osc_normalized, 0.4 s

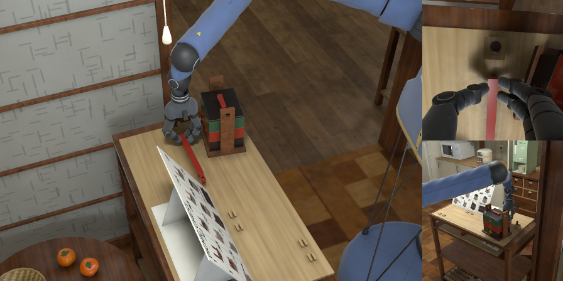R 892 -216 54, 0 0 -100, -97 -25 0, 14, tips 0 -18 175, 15 18 177, -15 19 177. Base. Camera 951 1257 1478, -8 -71 -70, -99 12 -1

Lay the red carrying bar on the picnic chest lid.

[0.003, 0.004, 0.576, 0.000, 0.000, 0.000, 1.00, 0.000, 0.000, 0.000, 0.000, 0.000, 0.000, 0.000, 0.000, 0.000, 0.000, 0.000, 0.000]
